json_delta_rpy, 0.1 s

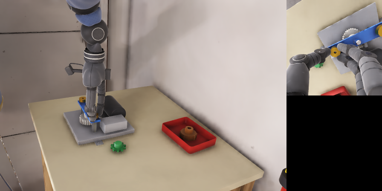R 507 -98 939, -1 0 -100, 22 98 0, 15, tips 0 -20 176, 15 17 177, -15 17 177. Camera 486 -861 1371, 21 88 -43, 98 -19 8

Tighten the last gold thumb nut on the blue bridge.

{"arm": {"position": {"x": 0.0, "y": 0.1, "z": 0.0}, "rotation": {"roll": -0.1, "pitch": -0.2, "yaw": -0.1}, "grip": 0.13, "thumb": {"thumb_x": 0.0, "thumb_y": -1.0, "thumb_z": 0.1}, "index": {"index_x": 0.0, "index_y": 1.3, "index_z": 0.1}, "middle": {"middle_x": 0.0, "middle_y": 1.3, "middle_z": 0.1}}}
